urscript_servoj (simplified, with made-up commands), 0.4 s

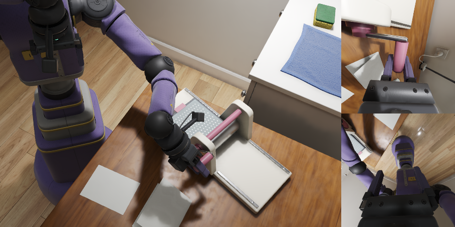R joints 155 -4 -114 58 -28 102 -124, 324 51 384, 0 0 -100, 0 -100 0, 68. L joints 64 36 -40 77 16 -93 138, 521 323 130, 43 52 -74, 68 36 64, 21. Torso joints 272. Camera 862 86 932, -54 22 -82, 29 95 6
right: servoj([2.7130, -0.0782, -1.9951, 1.0129, -0.4925, 1.7780, -2.1627])
right: rq_move(0)
left: servoj([1.1227, 0.6358, -0.6919, 1.3440, 0.2710, -1.6200, 2.4112])
left: rq_move(176)
set_torso([0.272])

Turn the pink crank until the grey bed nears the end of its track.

right: servoj([2.7161, -0.0729, -1.9944, 1.0210, -0.4924, 1.7753, -2.1612])
left: servoj([1.0062, 0.7239, -0.6244, 1.8118, 0.3064, -1.9487, 2.5199])
left: rq_move(184)
